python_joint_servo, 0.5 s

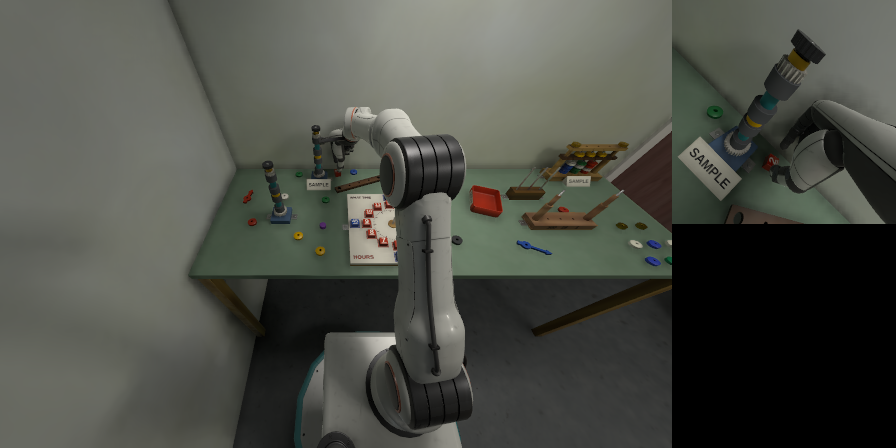R joints -8 34 77 2 31 -21, 828 148 844, 9 2 -100, 97 24 9, 19, tips 21 38 177, 22 95 178, 9 61 104, -14 57 94, -31 56 85. Torso joints 348. Base. Head 0 50. Camera 18 156 1410, 64 0 -77, 0 -100 0
arm.servo_j([-0.142, 0.599, 1.351, 0.027, 0.536, -0.361])
arm.gripper.move(0.019)
arm.move_thumb(0.021, 0.038, 0.177)
arm.move_index(0.022, 0.095, 0.178)
arm.move_middle(0.009, 0.061, 0.104)
arm.move_ring(-0.014, 0.057, 0.094)
arm.move_little(-0.031, 0.056, 0.085)
torso.move(0.348)
base.move(0.000, 0.000, 0.000)
head.move(-0.001, 0.873)

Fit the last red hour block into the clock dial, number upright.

arm.servo_j([-0.141, 0.657, 1.330, 0.023, 0.531, -0.356])
arm.gripper.move(0.021)
arm.move_index(0.021, 0.095, 0.178)
arm.move_middle(0.008, 0.065, 0.109)
arm.move_little(-0.030, 0.056, 0.084)
head.move(0.002, 0.874)
